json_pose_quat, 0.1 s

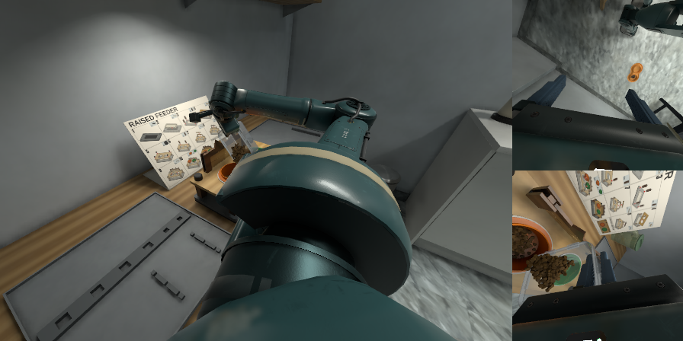R 350 -641 260, 38 -62 -69, 64 -37 68, 12. L 242 410 275, 1 0 -100, -98 -18 -1, 110. Base. Head -73 37. Camera 55 -83 539, 24 -76 -60, -95 -30 0
{"right": {"position": [0.350, -0.641, 0.260], "rotation": [0.391, 0.826, 0.403, 0.038], "gripper": 0.012}, "left": {"position": [0.242, 0.410, 0.275], "rotation": [0.003, -0.767, 0.642, -0.002], "gripper": 0.110}, "base": [0.000, 0.000, 0.000], "head": [-1.268, 0.648]}

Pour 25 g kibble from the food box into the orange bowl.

{"right": {"rotation": [0.391, 0.826, 0.404, 0.037], "gripper": 0.000}}
